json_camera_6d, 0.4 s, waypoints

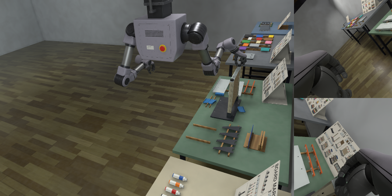R 757 -275 1869, 10 86 49, 99 -14 6, 17, tips 15 29 124, 22 61 125, 5 61 125, -12 43 56, -28 40 51. L 41 -240 2059, 14 69 71, -55 65 -53, 25, tips 15 -27 124, 22 -67 125, 5 -66 125, -11 -40 66, -27 -38 59. Base. Camera 1095, -10 -87 -49
{"right": {"position": [0.757, -0.275, 1.869], "rotation": [-0.122, -0.482, 0.868, 0.988, -0.144, 0.059], "gripper": 0.017, "thumb": [0.015, 0.029, 0.124], "index": [0.022, 0.061, 0.125], "middle": [0.005, 0.061, 0.125], "ring": [-0.012, 0.043, 0.056], "little": [-0.028, 0.040, 0.051]}, "left": {"position": [0.041, -0.240, 2.059], "rotation": [0.825, 0.315, -0.468, -0.548, 0.647, -0.531], "gripper": 0.025, "thumb": [0.015, -0.027, 0.124], "index": [0.022, -0.067, 0.125], "middle": [0.005, -0.066, 0.125], "ring": [-0.011, -0.040, 0.066], "little": [-0.027, -0.038, 0.059]}, "base": [0.000, 0.000, 0.000]}

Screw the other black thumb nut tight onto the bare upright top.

{"right": {"position": [0.758, -0.275, 1.871], "rotation": [0.683, -0.417, 0.599, 0.723, 0.275, -0.634], "gripper": 0.002, "thumb": [0.017, 0.047, 0.119], "index": [0.021, 0.050, 0.122], "middle": [0.005, 0.053, 0.121], "ring": [-0.012, 0.043, 0.056], "little": [-0.027, 0.040, 0.050]}, "left": {"position": [0.041, -0.240, 2.059], "rotation": [0.825, 0.314, -0.470, -0.548, 0.646, -0.531], "gripper": 0.025, "thumb": [0.015, -0.027, 0.124], "index": [0.022, -0.067, 0.125], "middle": [0.005, -0.066, 0.125], "ring": [-0.011, -0.040, 0.066], "little": [-0.027, -0.038, 0.059]}, "base": [0.000, 0.000, 0.000]}
